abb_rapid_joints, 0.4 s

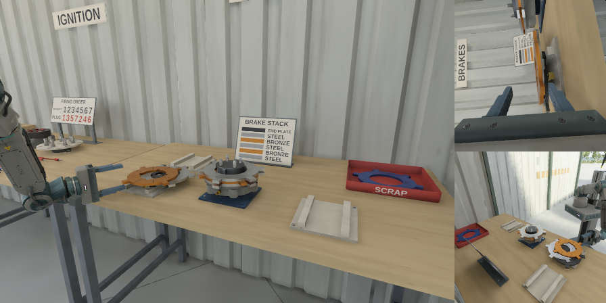R joints -70 66 1 86 71 -81 64, 463 538 67, 100 4 -1, -1 1 -100, 64. Torso joints 512. Base. Camera 287 -326 370, 56 79 -27, 81 -58 -2
MoveAbsJ [-70.5,66.2,1.1,86.2,70.5,-80.7,64.5], vmax, fine, tool0;
g_MoveTo 64.1;
Set_torso [512.0];
Set_base [0.0,0.0,0.0];

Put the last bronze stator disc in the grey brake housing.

MoveAbsJ [-67.1,67.7,-0.3,81.9,68.1,-76.8,62.7], vmax, fine, tool0;
